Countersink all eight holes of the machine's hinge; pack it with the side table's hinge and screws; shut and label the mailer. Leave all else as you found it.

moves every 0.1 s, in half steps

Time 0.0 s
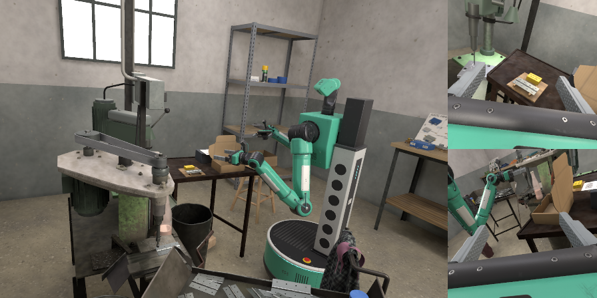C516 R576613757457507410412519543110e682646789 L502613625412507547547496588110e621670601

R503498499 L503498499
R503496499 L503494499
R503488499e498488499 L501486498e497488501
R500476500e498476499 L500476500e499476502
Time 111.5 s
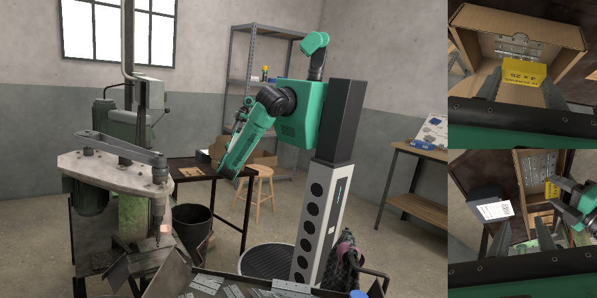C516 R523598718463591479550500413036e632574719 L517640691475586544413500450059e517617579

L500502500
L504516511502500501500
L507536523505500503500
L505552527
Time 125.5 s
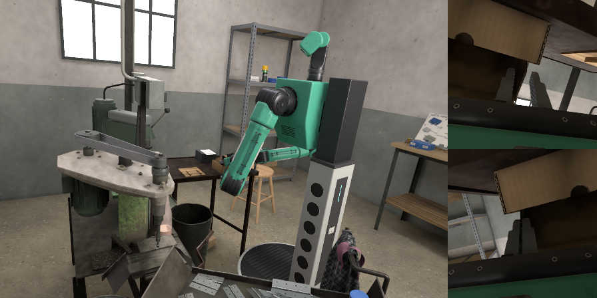C516 R541640698452537579413490452002e652609692 L507642676447537576420510440024e521621543

L526474446498506499500e484486450
L496470429489520495500e425454429
L459468432482536491512e360412427
L451466468476544480500
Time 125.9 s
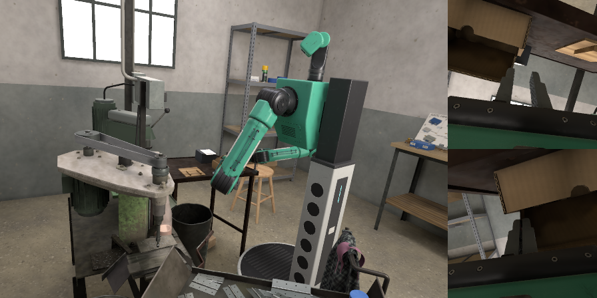C516 R541640698452537579413490452002e652609692 L508637665456542579415509448025e507611530

L467466509473542469500
L482464533471540464514
L490466540472536462500
L494462541472534462500
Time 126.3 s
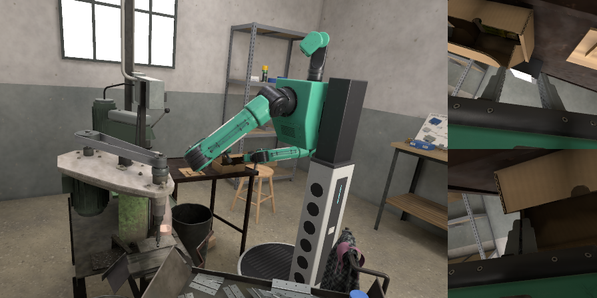C516 R541640698452538579413490452002e652609692 L501630668494565576407524473050e479590537

L502468556471536464521
L516484583466544468500
L533500609466550473522
L546514617471550482500
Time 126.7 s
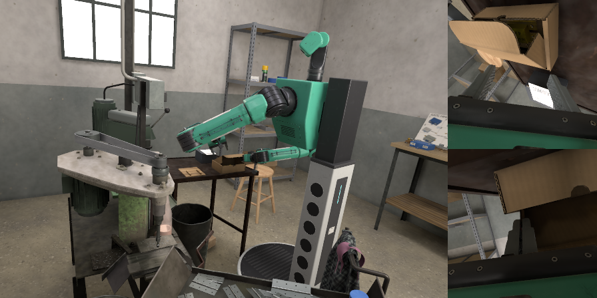C516 R541640698452538579413490452002e652609692 L503627684530578555409541492092e469579563

L552524609476546491512
L546524589482538496500
L531516561487524498500
L515508529494512499500
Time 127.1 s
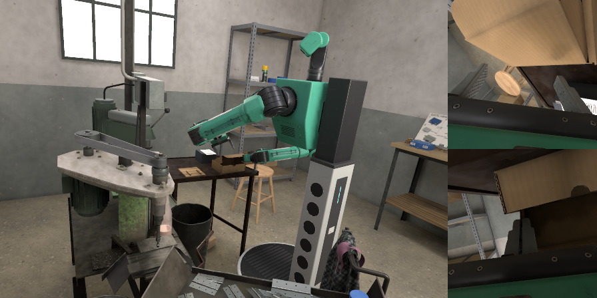C516 R541640698452537579413490452002e652609692 L512632703547582533412547510104e478579593

hold
hold
L495518502
L492540507
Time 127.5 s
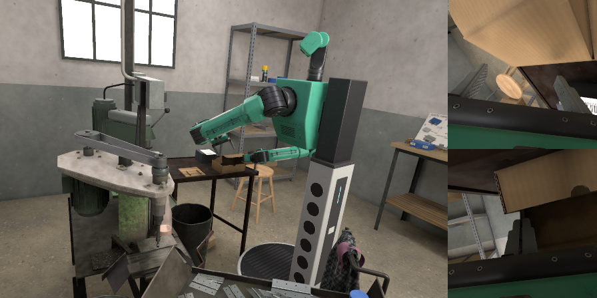C516 R541640698452537579413490452002e652609692 L512634705548582531412547512104e479580596

L496546503
L503536495
L505528489
L506516492
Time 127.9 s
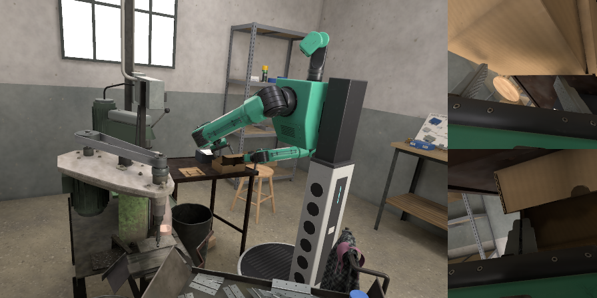C516 R541640698452537579413490452002e653609692 L511642704548582531412547512104e482583596

L506510492
R501500498500500500522 L506504492
L504502491
R501498498
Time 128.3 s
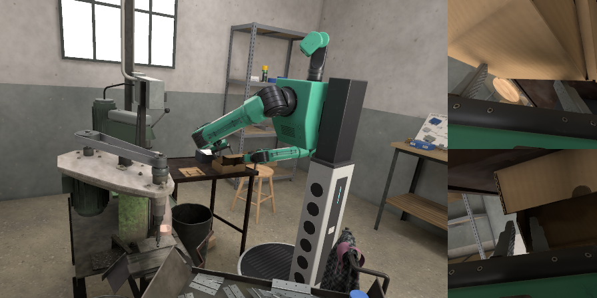C516 R541641698452538579413490452024e652609692 L512644703548582532412547512104e482584594

hold
R504496497
R515488478
R527478453498500499491
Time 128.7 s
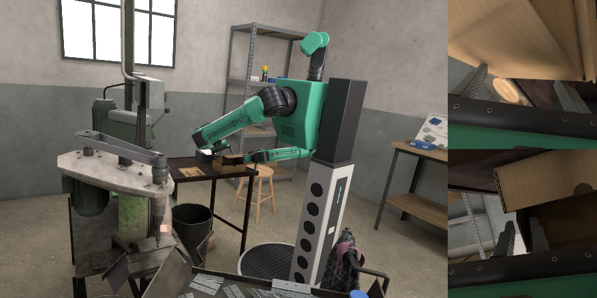C516 R542640698452538579413490452024e653609691 L512644703548582531412547511104e482584594

R528470427493498492500e502508487
R515464412488494483484e480508486
R485464411480490473500e447512481
R455464417472490467500e415512473 L500498500500502500500
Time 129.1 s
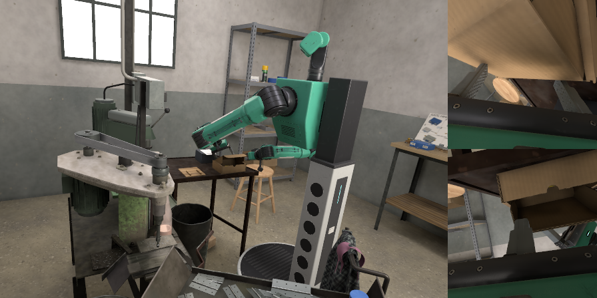C516 R545633680454550573414495449000e650612688 L512644703548582531412547511104e482584594

R430462438470494470500e392506471
R418462454471498477500e387498468
R426468469476500484500
R444474478483500490500
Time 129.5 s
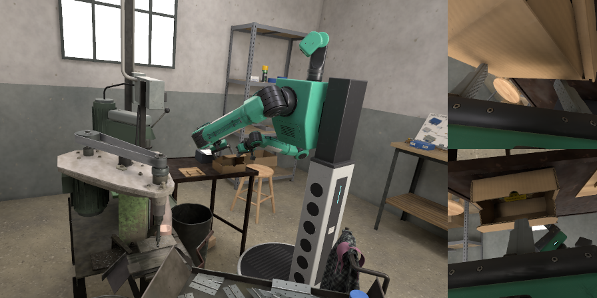C516 R529626670462571560415500447000e628612681 L512644703548582531413547512104e482584595

R470484488490498493500
R491492496
R500498500500500500500
hold
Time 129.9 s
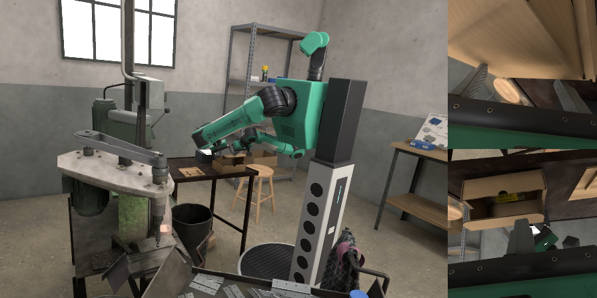C516 R525624668464575556416500446000e623611679 L512644703548582531413547512104e482584595

hold
R495510497521506512500 L502500501
R490522498540512523500 L501500503
R488524503546508529500e500502496 L501498503
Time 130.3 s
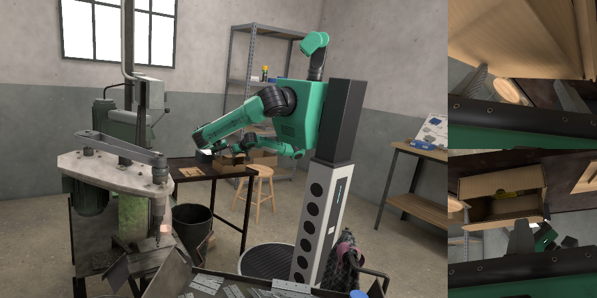C516 R524627668462563567413501450000e623612678 L512644703548582531413547512104e482584595

R490518511541502526500e503496508
R494514517529500518500
R496512514515500510500
R498514508
